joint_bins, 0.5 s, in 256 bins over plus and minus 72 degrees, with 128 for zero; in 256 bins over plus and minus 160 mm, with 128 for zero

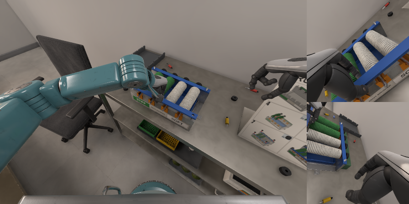R joints 81 92 -58 131 86 -67 24, 405 -340 1083, 1 0 -100, 95 31 1, 18, tips 15 24 124, 15 70 125, 7 43 74. L joints 76 21 -75 110 46 -77 51, 471 -25 973, 0 -3 -100, -83 56 -2, 8, tips 15 -30 124, 15 -62 125, 7 -45 63. Torso joints 308. Base. Head 0 52. Camera 143 0 1357, 62 0 -78, 0 -100 0

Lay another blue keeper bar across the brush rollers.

128 128 128 128 128 128 128 49 128 128 128 128 128 128 128 128 128 128 128 128 126 130 128 127 0 128 128 128 128 128 128 128 128 128 128 128 128 128 128 128
